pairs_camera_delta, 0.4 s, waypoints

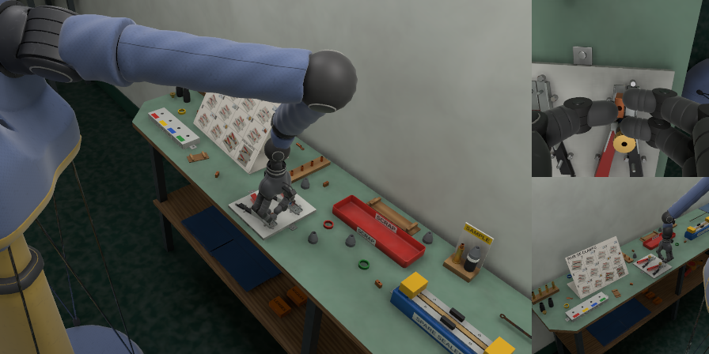R 25 123 1619, -3 78 63, -79 37 -49, 2, tips 0 -14 159, 15 11 160, -15 11 160. Base. Camera 1163, 2 -78 -63

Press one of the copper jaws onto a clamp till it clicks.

position x=+0 y=+2 z=+2 rotation rx=-0.1 ry=+0.2 rz=-0.3 grip=-2 thumb thumb_x=+0 thumb_y=+4 thumb_z=-4 index index_x=+0 index_y=-3 index_z=-2 middle middle_x=+0 middle_y=-3 middle_z=-2 | base forward=+0 left=+0 turn_left=+0.0
